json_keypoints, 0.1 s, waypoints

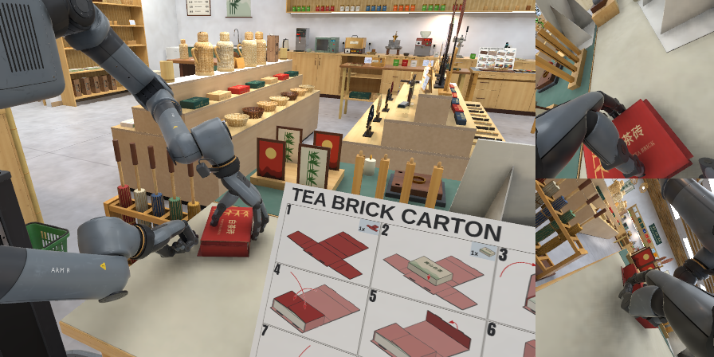R 379 98 4, 42 30 -85, 1 94 33, 0, tips 35 77 94, 29 109 121, 6 40 64, -13 38 60. L 462 190 42, -27 -6 -96, -94 -21 27, 84, tips 17 5 123, 28 -94 126, 6 -96 124, -17 -96 121. Base. Camera 690 -468 473, -21 89 -40, 97 23 1
{"right": {"points": [327.9, 62.1, 106.4, 378.7, 88.5, 0.4, 378.9, 107.3, 7.1], "thumb": [35.3, 77.3, 94.4], "index": [29.5, 109.5, 120.8], "middle": [5.6, 40.2, 64.0], "ring": [-13.0, 37.7, 59.5]}, "left": {"points": [494.4, 196.8, 157.7, 413.8, 178.9, 56.4, 511.1, 200.7, 28.2], "thumb": [16.8, 5.5, 123.1], "index": [27.8, -93.6, 126.1], "middle": [5.6, -95.7, 124.5], "ring": [-17.0, -96.4, 121.2]}, "base": [0.0, 0.0, 0.000]}

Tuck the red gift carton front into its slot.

{"right": {"points": [324.1, 58.1, 109.3, 374.7, 84.8, 3.3, 374.6, 103.7, 9.9], "thumb": [35.7, 78.3, 95.2], "index": [29.5, 110.4, 120.7], "middle": [5.6, 40.1, 64.0], "ring": [-12.9, 37.7, 59.5]}, "left": {"points": [498.8, 198.0, 166.8, 420.2, 181.3, 64.4, 515.5, 201.7, 37.8], "thumb": [17.2, 1.5, 124.5], "index": [27.8, -95.6, 125.1], "middle": [5.6, -95.9, 124.2], "ring": [-17.1, -95.7, 121.3]}, "base": [0.1, 0.0, -0.001]}
